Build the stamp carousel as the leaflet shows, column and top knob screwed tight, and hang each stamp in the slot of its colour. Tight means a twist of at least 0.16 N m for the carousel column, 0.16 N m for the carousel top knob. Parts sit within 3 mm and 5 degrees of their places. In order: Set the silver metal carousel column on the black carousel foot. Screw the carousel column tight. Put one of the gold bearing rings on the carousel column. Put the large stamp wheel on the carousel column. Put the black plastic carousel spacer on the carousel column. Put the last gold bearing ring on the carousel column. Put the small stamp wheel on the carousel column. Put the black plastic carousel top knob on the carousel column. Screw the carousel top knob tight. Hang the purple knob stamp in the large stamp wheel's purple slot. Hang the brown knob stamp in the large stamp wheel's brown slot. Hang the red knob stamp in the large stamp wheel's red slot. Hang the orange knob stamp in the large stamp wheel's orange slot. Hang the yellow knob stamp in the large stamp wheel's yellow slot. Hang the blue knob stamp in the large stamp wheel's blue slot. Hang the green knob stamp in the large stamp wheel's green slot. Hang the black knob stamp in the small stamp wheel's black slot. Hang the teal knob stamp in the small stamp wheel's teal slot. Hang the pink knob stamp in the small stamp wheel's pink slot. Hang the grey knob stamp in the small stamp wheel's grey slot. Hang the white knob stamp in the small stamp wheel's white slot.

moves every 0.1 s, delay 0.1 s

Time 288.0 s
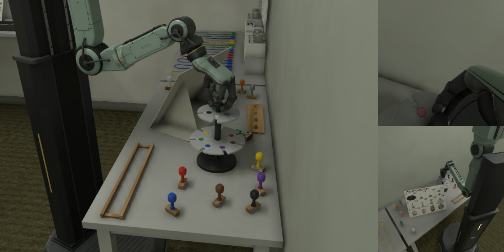C528 R521624522500600501585501447023t519534648i531577650m508577649r487550568e416597557

R501500501500532500500
R501500501500534501500
R501500501500536501500
R502500501499539501500
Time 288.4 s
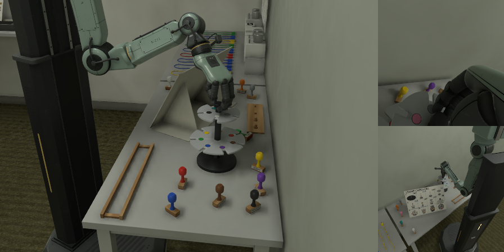C528 R521624522501600501549501413023t519535648i531577650m508577649r486552568e421597557

R502500501500542502500
R502500501500538502500
R501499501500521501500
R501499501500506501500
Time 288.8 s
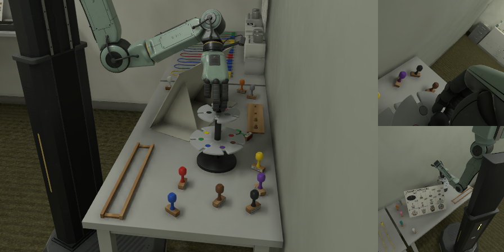C528 R521624522500600500495500400023t518535648i531577650m507578649r486552568e436595557

hold
hold
Rt502507498i499496499m500497499
Rt500502500i500499500m500499500
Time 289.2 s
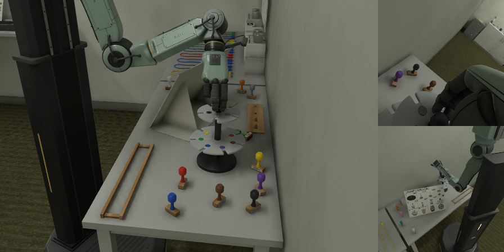C528 R521624522500600500493500400023t518535648i531577650m507578649r486552568e438594557

Rt500499500i500501500m500501500
hold
Rt500499500i500501500m500501500
Rt500499500i500501500m500501500
Rt500496500i500503500m500503500
R500500500m500503500
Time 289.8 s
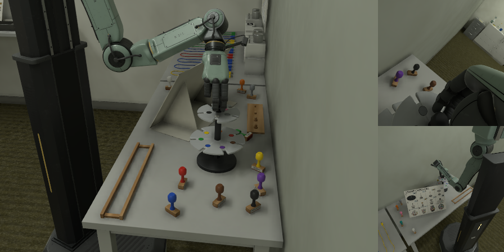C528 R521624522500600501493501400028t518533648i531580650m507580650r486552568e438594557

Rm500503499
Rm500501500r500499503
R500500500500495500500t501500500i500501500r500499506
R499501500500478500500m501500500r500499506
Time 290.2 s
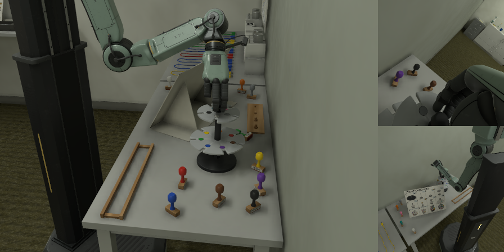C528 R521624522500600501494501400034t518530648i531582650m507583650r486551569e438594557

R499501500500463500500t501500500r500499506
R498499499500460499500r501498505
R498499499500461499500r501498505
R499500499500463499500
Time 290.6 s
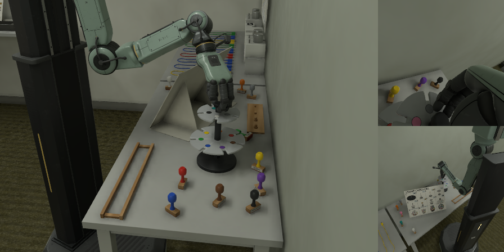C528 R521624522499600501545501411034t519530648i531583650m508583649r486549577e426597556

R500500500500466499500
R500500500501468499500
R499500499501468499500
R499499499500468498500
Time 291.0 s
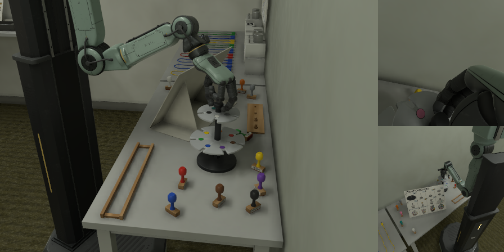C528 R521624522499600501583502445034t519530648i531583650m508583649r487549579e417597557

R499499499500469499500
R500500499500469499500
R501500499501468499500
R500500499501467500500
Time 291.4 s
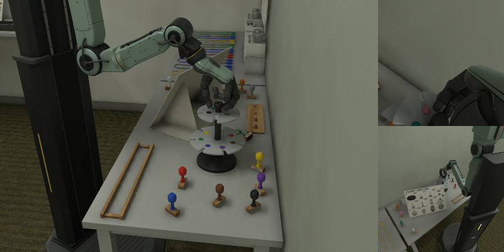C528 R521624522500600500600500490034t519530648i531583650m508583649r487549579e417597556

R500500498501465500500
R500500498501463500500
R500500499500460500500
R500500499500457500500
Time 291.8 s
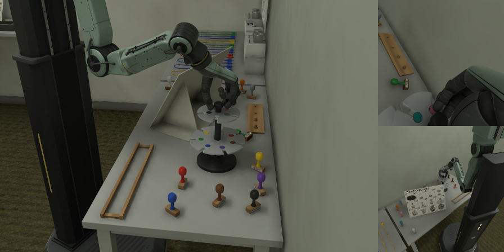C528 R521624522500600500590499544034t519530648i531583650m508583649r487549579e426596549

R501500499501455501500
R501499499501462501500
R501499499501480501500
hold
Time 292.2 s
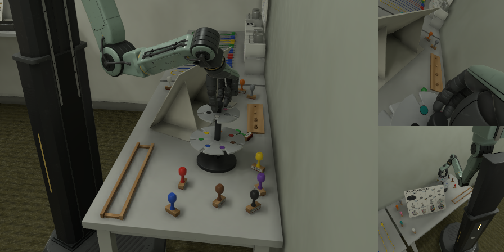C528 R521624521501600501550499586034t519530648i531583650m508583649r487549579e440592539

hold
hold
hold
R500500500499500500500t501502500i500496500m500498500
